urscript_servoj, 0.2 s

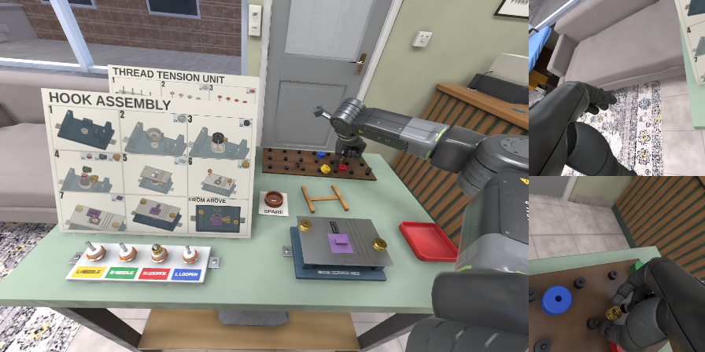R joints 127 70 -122 84 -117 84 -88, 515 -587 23, 0 0 -100, 22 -98 0, 12, tips 15 28 125, 15 66 125, 6 43 74, -10 40 66, -21 39 60. L joints 132 68 -67 100 92 -109 32, 419 369 312, 0 0 -100, -100 0 0, 96, tips 15 12 123, 21 -106 124, 4 -106 125, -13 -107 122, -28 -104 102. Torso joints 184. Base. Head -29 32. Camera 153 -44 415, 65 -41 -64, -48 -88 8
servoj([2.2082, 1.2179, -2.1377, 1.4576, -2.0487, 1.4689, -1.5401]) # right
rq_move(223) # right
set_thumb([0.015, 0.028, 0.125]) # right
set_index([0.015, 0.066, 0.125]) # right
set_middle([0.006, 0.043, 0.074]) # right
set_ring([-0.010, 0.040, 0.066]) # right
set_little([-0.021, 0.039, 0.060]) # right
servoj([2.3018, 1.1824, -1.1710, 1.7454, 1.6000, -1.9019, 0.5626]) # left
rq_move(0) # left
set_thumb([0.015, 0.012, 0.123]) # left
set_index([0.021, -0.106, 0.124]) # left
set_middle([0.004, -0.106, 0.125]) # left
set_ring([-0.013, -0.107, 0.122]) # left
set_little([-0.028, -0.104, 0.102]) # left
set_torso([0.184])
set_base([0.000, 0.000, 0.0000])
set_head([-0.5051, 0.5597])

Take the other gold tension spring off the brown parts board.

rq_move(240) # right
set_thumb([0.015, 0.033, 0.124]) # right
set_index([0.015, 0.063, 0.125]) # right
set_middle([0.006, 0.044, 0.074]) # right
set_little([-0.021, 0.039, 0.059]) # right
set_base([0.000, 0.000, -0.0001])
set_head([-0.5040, 0.5599])
